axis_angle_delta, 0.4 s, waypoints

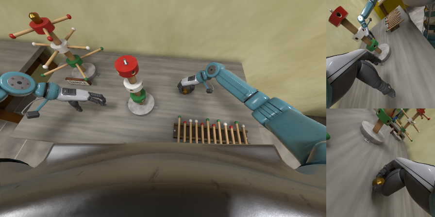R 508 -135 18, -1 0 -100, 26 97 0, 23, tips 15 27 124, 22 64 125, 4 66 125. L 346 341 132, 0 0 -100, -35 94 0, 94, tips 15 8 124, 21 -101 125, 4 -102 126. Base. Head 0 65. Camera 122 0 599, 42 0 -91, 1 -100 0

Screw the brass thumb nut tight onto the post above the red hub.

right position: 0.1 0.7 4.4; rotation: -0.48 0.01 0.88 1.1; gripper: 0.8; thumb: 0.2 2.2 -0.7; index: -0.1 -1.4 -0.5; middle: 0.1 -0.8 -0.3
left position: 0.0 0.0 0.0; gripper: 9.4; thumb: 0.0 0.0 0.0; index: 0.0 0.0 0.0; middle: 0.0 0.0 0.0
